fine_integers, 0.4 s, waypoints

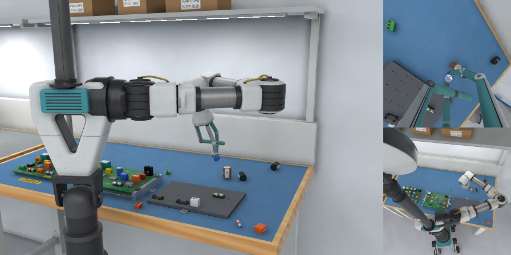R 412 -407 117, 16 -24 -96, -12 -97 22, 47, tips 0 53 154, 17 7 201, -17 7 201. Base. Camera -1045 -452 599, 97 9 -25, 8 -100 -2
41166,-40718,11669,28916,-1539,2606,4694,0,5334,15396,1656,710,20144,-1671,733,20142,0,0,0

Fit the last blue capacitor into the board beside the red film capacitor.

39953,-30707,12510,28732,-8678,3366,3195,0,5329,15394,734,521,19910,-768,621,19935,5,-2,1
